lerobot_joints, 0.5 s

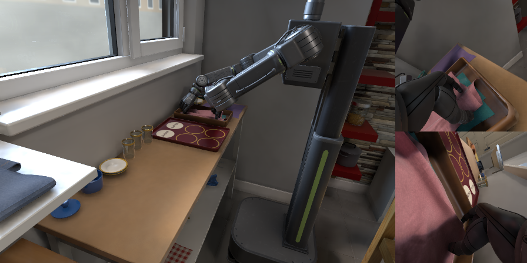R joints 54 27 -76 61 96 -36 -85, 605 -87 19, 41 2 -91, -2 100 2, 29, tips 12 11 105, 13 67 105, 5 37 63, -8 34 56, -18 33 50. L joints 51 18 -87 87 -111 44 154, 407 -88 19, 1 -2 -100, 0 100 -2, 28, tips 12 -11 105, 13 -67 105, 5 -37 63, -8 -34 55, -18 -33 50. Torso joints 773. Base. Camera 114 1102 514, 29 -86 -43, -94 -34 5
{"right_j1.pos": 53.6, "right_j2.pos": 26.6, "right_j3.pos": -75.9, "right_j4.pos": 61.2, "right_j5.pos": 96.4, "right_j6.pos": -36.2, "right_j7.pos": -85.1, "right_grip.pos": 36, "right_thumb_x.pos": 12.4, "right_thumb_y.pos": 10.8, "right_thumb_z.pos": 104.9, "right_index_x.pos": 12.9, "right_index_y.pos": 67.3, "right_index_z.pos": 105.3, "right_middle_x.pos": 5.3, "right_middle_y.pos": 37.0, "right_middle_z.pos": 62.8, "right_ring_x.pos": -7.9, "right_ring_y.pos": 33.9, "right_ring_z.pos": 55.6, "right_little_x.pos": -18.0, "right_little_y.pos": 32.8, "right_little_z.pos": 50.1, "left_j1.pos": 51.4, "left_j2.pos": 17.6, "left_j3.pos": -87.4, "left_j4.pos": 87.1, "left_j5.pos": -111.3, "left_j6.pos": 43.6, "left_j7.pos": 154.4, "left_grip.pos": 35, "left_thumb_x.pos": 12.5, "left_thumb_y.pos": -11.3, "left_thumb_z.pos": 104.6, "left_index_x.pos": 12.7, "left_index_y.pos": -67.4, "left_index_z.pos": 105.2, "left_middle_x.pos": 5.1, "left_middle_y.pos": -36.6, "left_middle_z.pos": 62.9, "left_ring_x.pos": -8.2, "left_ring_y.pos": -33.7, "left_ring_z.pos": 55.4, "left_little_x.pos": -18.2, "left_little_y.pos": -32.9, "left_little_z.pos": 49.7, "t1.pos": 772.7, "forward.pos": 0.0, "left.pos": 0.0, "turn_left.pos": 0.0}

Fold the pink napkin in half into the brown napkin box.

{"right_j1.pos": 53.4, "right_j2.pos": 26.1, "right_j3.pos": -75.6, "right_j4.pos": 60.1, "right_j5.pos": 96.8, "right_j6.pos": -36.3, "right_j7.pos": -86.1, "right_grip.pos": 35, "right_thumb_x.pos": 13.3, "right_thumb_y.pos": 11.6, "right_thumb_z.pos": 103.8, "right_index_x.pos": 12.9, "right_index_y.pos": 67.5, "right_index_z.pos": 105.3, "right_middle_x.pos": 5.3, "right_middle_y.pos": 37.0, "right_middle_z.pos": 62.9, "right_ring_x.pos": -7.9, "right_ring_y.pos": 33.8, "right_ring_z.pos": 55.6, "right_little_x.pos": -17.7, "right_little_y.pos": 32.8, "right_little_z.pos": 50.9, "left_j1.pos": 51.1, "left_j2.pos": 17.3, "left_j3.pos": -87.5, "left_j4.pos": 86.2, "left_j5.pos": -111.0, "left_j6.pos": 43.2, "left_j7.pos": 153.6, "left_grip.pos": 35, "left_thumb_x.pos": 12.6, "left_thumb_y.pos": -10.9, "left_thumb_z.pos": 104.7, "left_index_x.pos": 12.7, "left_index_y.pos": -67.7, "left_index_z.pos": 105.3, "left_middle_x.pos": 5.4, "left_middle_y.pos": -36.6, "left_middle_z.pos": 62.3, "left_ring_x.pos": -8.3, "left_ring_y.pos": -33.7, "left_ring_z.pos": 55.5, "left_little_x.pos": -17.2, "left_little_y.pos": -32.9, "left_little_z.pos": 50.4, "t1.pos": 772.6, "forward.pos": 0.0, "left.pos": -0.1, "turn_left.pos": 0.0}
